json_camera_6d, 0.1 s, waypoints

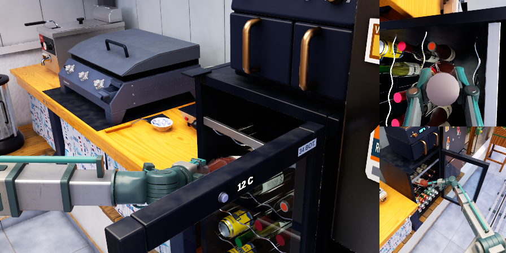R 24 117 1125, 37 -8 92, 15 -98 -14, 31. Base. Camera 981, -5 -91 -41
{"arm": {"position": [0.024, 0.117, 1.125], "rotation": [-0.915, -0.194, 0.354, 0.152, -0.978, -0.143], "gripper": 0.031}, "base": [0.000, 0.000, 0.000]}

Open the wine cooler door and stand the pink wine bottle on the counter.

{"arm": {"position": [0.020, 0.044, 1.092], "rotation": [-0.850, -0.424, 0.313, 0.441, -0.897, -0.017], "gripper": 0.000}, "base": [0.000, 0.000, 0.001]}
